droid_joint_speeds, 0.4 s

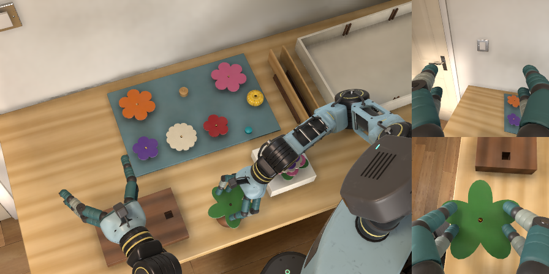R joints 36 38 -60 135 45 -80 108, 358 0 97, 26 47 -84, 87 -50 -1, 61, tips 19 -39 131, 19 39 131, -19 40 131, -19 -40 131. L joints 41 78 -12 129 -120 41 -55, 538 246 472, 93 -37 -7, -37 -93 -1, 112, tips 19 66 131, 19 -66 131, -19 -66 131, -19 66 131. Torso joints 680. Base. Camera 150 486 1476, 24 -39 -89, -82 -56 3

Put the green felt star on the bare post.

[-0.04, 0.01, -0.03, -0.03, -0.05, 0.06, -0.02, 0.45, 0.000, 0.000, 0.000, 0.000, 0.000, 0.000, 0.000, -0.003, 0.000, 0.000, 0.002, 0.000, 0.00, 0.00, 0.00, 0.00, 0.00, 0.00, 0.00, 0.00, 0.000, 0.000, 0.000, 0.000, 0.000, 0.000, 0.000, 0.000, 0.000, 0.000, 0.000, 0.000, 0.000, 0.000, 0.000, 0.000]
